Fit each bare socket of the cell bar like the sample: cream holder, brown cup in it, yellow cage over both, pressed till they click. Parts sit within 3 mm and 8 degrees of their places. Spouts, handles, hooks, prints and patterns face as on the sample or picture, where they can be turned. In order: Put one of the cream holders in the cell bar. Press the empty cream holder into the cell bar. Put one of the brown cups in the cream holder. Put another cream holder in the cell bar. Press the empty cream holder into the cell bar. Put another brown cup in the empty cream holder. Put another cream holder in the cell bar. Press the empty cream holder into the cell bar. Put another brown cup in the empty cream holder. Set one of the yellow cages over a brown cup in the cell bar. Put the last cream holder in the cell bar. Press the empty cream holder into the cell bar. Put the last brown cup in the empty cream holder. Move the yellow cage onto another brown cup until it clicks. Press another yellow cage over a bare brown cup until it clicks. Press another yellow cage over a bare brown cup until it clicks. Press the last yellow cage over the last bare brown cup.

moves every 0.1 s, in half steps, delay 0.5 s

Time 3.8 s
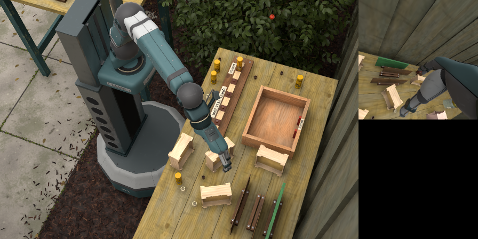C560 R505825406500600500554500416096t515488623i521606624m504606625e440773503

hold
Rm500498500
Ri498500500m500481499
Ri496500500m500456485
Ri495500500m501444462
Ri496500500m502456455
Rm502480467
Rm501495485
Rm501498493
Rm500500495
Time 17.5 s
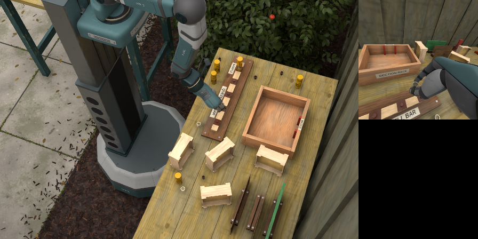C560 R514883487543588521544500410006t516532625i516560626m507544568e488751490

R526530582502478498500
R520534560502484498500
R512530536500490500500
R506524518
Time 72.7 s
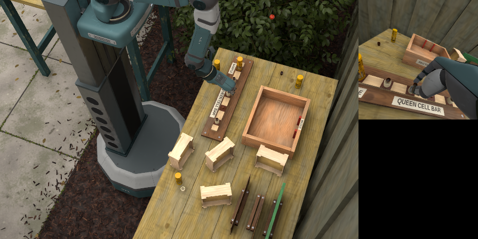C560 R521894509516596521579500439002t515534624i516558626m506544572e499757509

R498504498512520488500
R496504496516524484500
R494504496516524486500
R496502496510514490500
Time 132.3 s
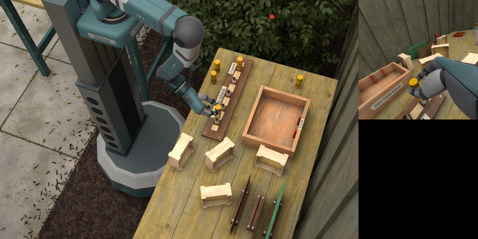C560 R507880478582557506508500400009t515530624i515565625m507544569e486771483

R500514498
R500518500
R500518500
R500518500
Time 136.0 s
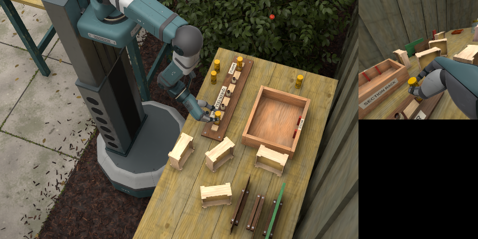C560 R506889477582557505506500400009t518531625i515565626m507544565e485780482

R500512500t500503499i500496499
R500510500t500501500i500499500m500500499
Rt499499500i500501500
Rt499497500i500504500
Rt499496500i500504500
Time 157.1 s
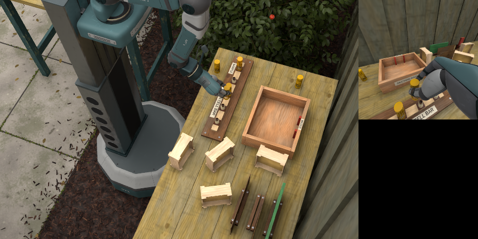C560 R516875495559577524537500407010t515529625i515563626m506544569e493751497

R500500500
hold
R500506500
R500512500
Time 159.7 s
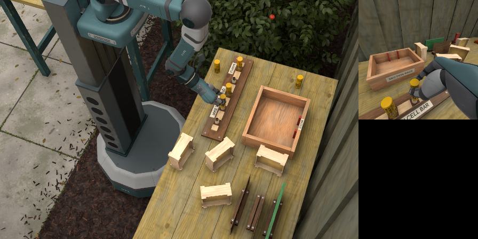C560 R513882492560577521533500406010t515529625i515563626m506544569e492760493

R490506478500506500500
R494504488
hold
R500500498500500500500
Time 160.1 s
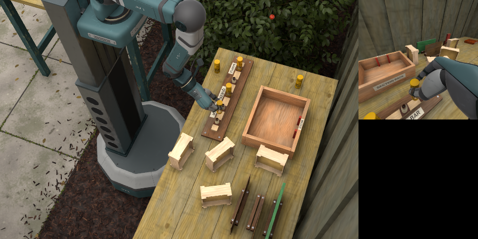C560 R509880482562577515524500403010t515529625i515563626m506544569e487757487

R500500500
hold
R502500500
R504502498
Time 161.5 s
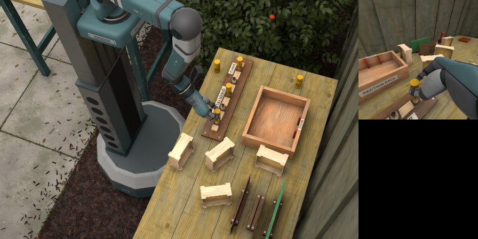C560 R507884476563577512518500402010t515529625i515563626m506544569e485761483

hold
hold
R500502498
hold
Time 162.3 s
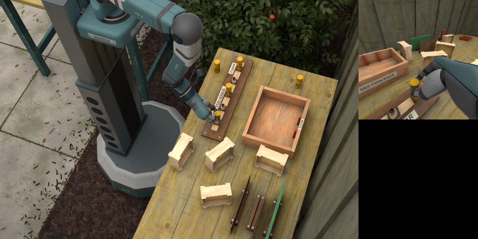C560 R507889476563577512518500402010t515529625i515563626m506544569e486766482

R498512500m500500497
R500518500m500500497
R500522500m500500497
Rt502530488m500501498
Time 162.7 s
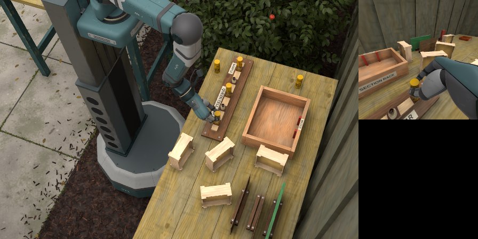C560 R507889476563577512518500402009t515529625i515562625m506544569e485766482

hold
hold
R502508498t500528489i505474489m500500499
R502500498t499521493i503481493
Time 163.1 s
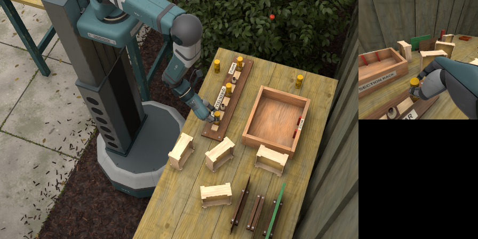C560 R507890476564576511518500402007t517531624i515562625m506544565e485767482

R502500498t499516495i503486495
R502500498t499512497i502489497
R502498498t499510498i501491498
R502496498t499508498i500493498
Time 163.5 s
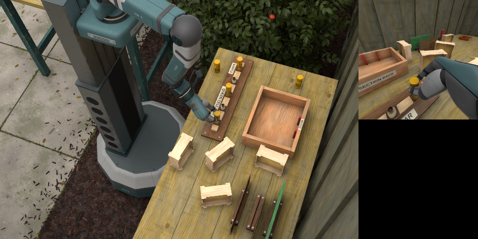C560 R507890476564576511518500402008t518531624i515562625m506545563e485768482

R502494498t500508498i500494498m500500501
R502494498t501507498i501495498m500500502
Rt502506499i501496499m500500503
Rm500500503
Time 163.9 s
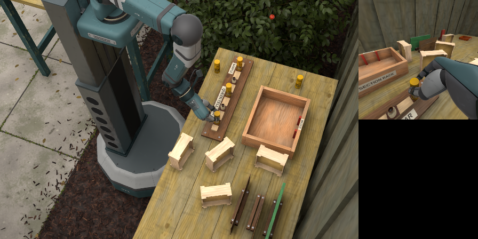C560 R507890476563577512518500402009t517530625i516562625m506545563e485767482

R500496500t502506499i501497500m500500503
Ri500497500m500499503
Rt501504499i500498499
Rt500501500i500499500m500500499
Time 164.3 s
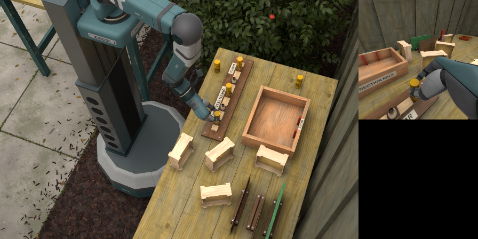C560 R507889476563577512518500402010t515529625i515563625m506544564e485766482

R500496498t500499500i500500499
R500490498t500498500i500502500
R500484500t501496500i500505500
R500476502t501494499i500508500m500500502
R502470502t501496499i500505500
R512472506500496500500t500495499i500507500
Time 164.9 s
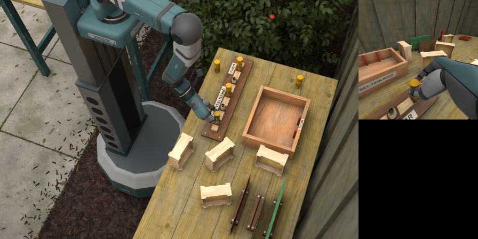C560 R507889476563577512518500402011t515528625i515563626m506544567e485766482

R528476514500492500500m500500506
R552480524500486500500
R570484532500482500500m500500505
R586490540500478500500
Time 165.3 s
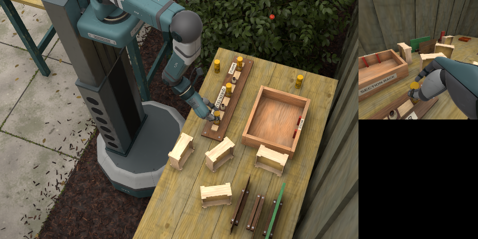C560 R507885476563577512518500402017t515524625i515568626m507544566e485762482

R594496544500478502500m500500501
R600500546500478500500
R600504548500480500500
R598508548500482500500
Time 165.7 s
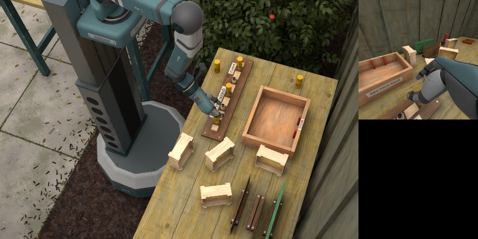C560 R513880479562577515524500403025t515519624i515574626m507544572e487756486

R598508546500482498500
R596506546500484498500
R598506546502486498500
R596510546502486498500
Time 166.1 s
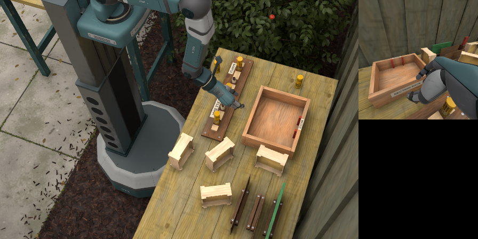C560 R532879488559577524538500408025t515519624i515574626m507544574e493752498

R596514546500486500500
R596520546500486500500
R592526544500488500500
R578528536500490500500
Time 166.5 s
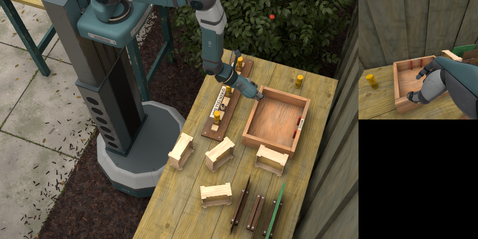C560 R553880498555577532550500414026t515519624i515575626m507544574e498755508

R562524528500492500500
R544518520
R528512514500496500500
R514506506
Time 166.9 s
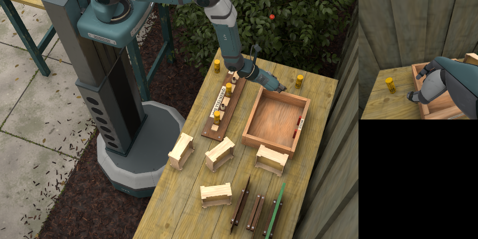C560 R573884508552576538559500419026t515519624i515575626m507544574e502761516

hold
hold
hold
hold
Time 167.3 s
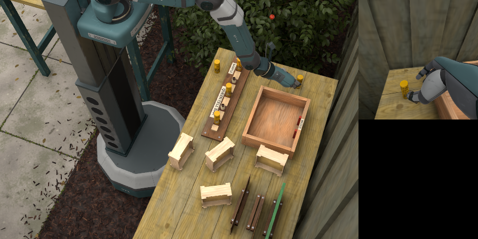C560 R587889515550577541563500423026t515519624i515575626m507544574e503771521

R508510504
R516518510500498500500t500505500i500495500
R518522514500496500500
R518518514i500495500
R512516512t500504500i500496500
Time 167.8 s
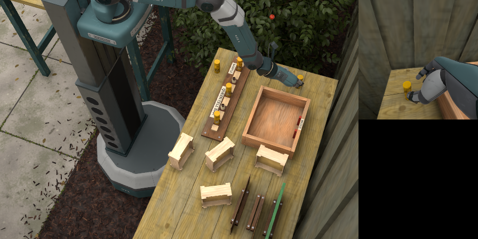C560 R589889516549577541564500423026t515519624i515575626m507544574e503773521

R510510508500498498500t500501500i500497499
R506508506t500503500i500495499m500500498
Rt499500500i500498500m500500501
R500502500t500502500i500497500m500500499
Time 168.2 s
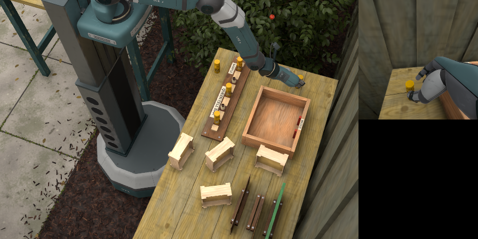C560 R592892518548577542565500424021t515522624i515571626m507544574e503777523

Rt500503500m500500502
Rt500504500i500496500
Rt500504500
Rt500504500i500496500
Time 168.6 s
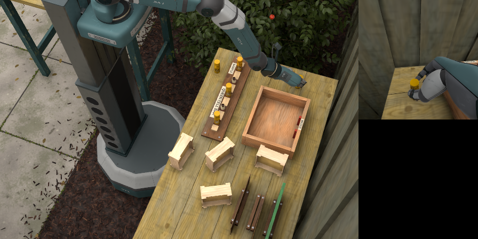C560 R594895520548577542566500425016t516525624i516567625m507544573e503781524

Rt500503499i500498499m500500499
Rm500500497
Rt500505499i501495499
Rm500500497
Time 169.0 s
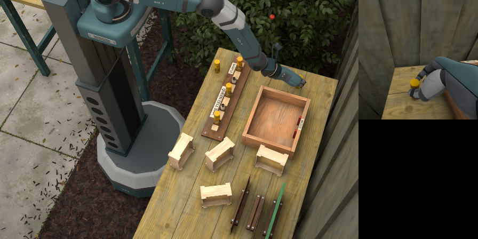C560 R594895520548576542566500425012t515527624i516564625m507544574e503782524

Rm500500497
hold
hold
R498492500
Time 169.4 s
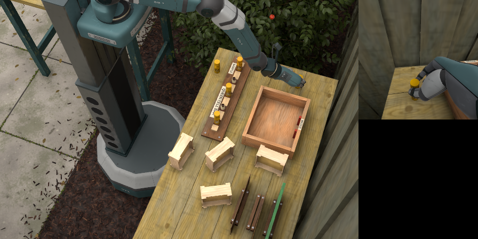C560 R594895520548576542566500425011t515528624i515563625m507544574e503782524

R494484500
R482470502
R466460502
R436462504
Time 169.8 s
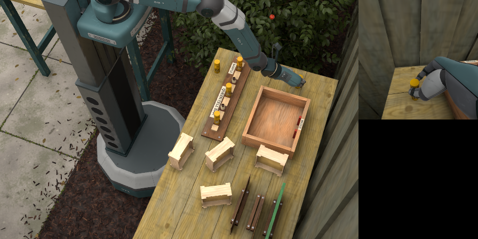C560 R594895520548576542566500425010t515529624i516563626m507544570e503782524

R412468508500502500500i500496499m500500499
R398474510
R394476512
R394478512
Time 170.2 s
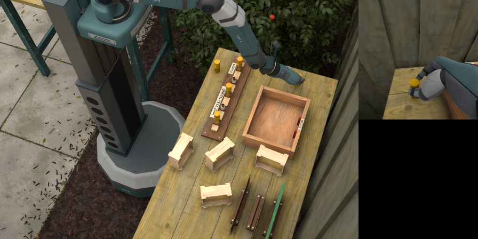C560 R591891520549576542566500425010t515529624i516563626m507544570e503777524

R396478512500502502500
R396480510
R394480510
R394482510500502500500
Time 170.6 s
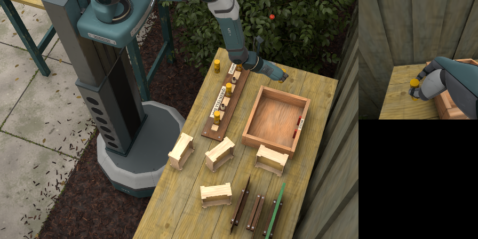C560 R573884521549576542565499424010t515529624i515563626m507544569e503763523

R400486510
R416500510502502500500
R436512508502502500500
R460520506
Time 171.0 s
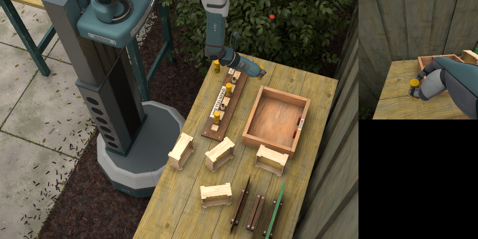C560 R550880522549577541564500423010t515529624i515563626m507544569e502754522

R480518502
R490512502
hold
R500502500
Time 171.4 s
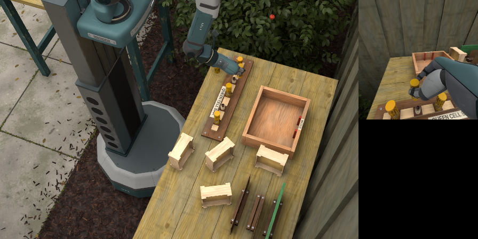C560 R531878524550577540563500422010t515529624i515563626m507544569e501752521

hold
hold
hold
R500506500
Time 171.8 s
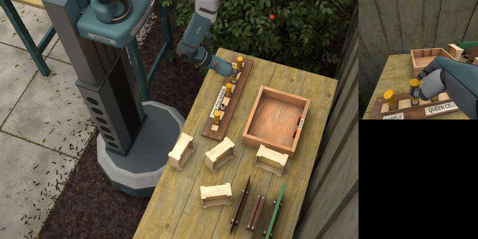C560 R527881525550577540563500422010t515529624i515563626m507544569e502757520

R502512500
R502516500
R500518500
R500518500
R500518500
R500518500
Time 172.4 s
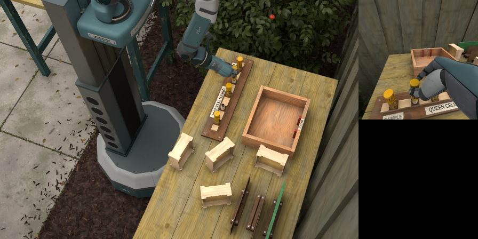C560 R527882525550577540563500422010t515529624i515563626m507544569e502758520

R498516498
R500512498
R500508500
hold
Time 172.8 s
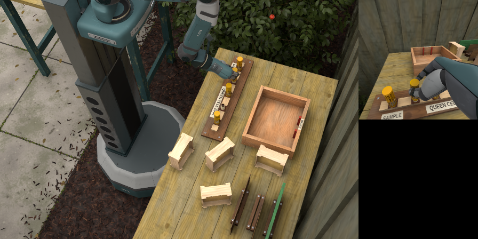C560 R527886525550577540563500422010t515529624i515563626m507544569e503762520

hold
hold
R500492498
R500482498
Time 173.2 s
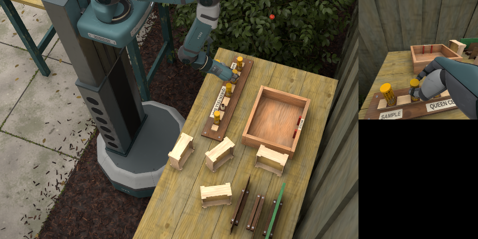C560 R527889525550577540563500422010t515529624i515563626m507544569e503765520

R500470500
R500464498500500500500
R502464492500502500500
R506462482500504500500
R512454466500508500500
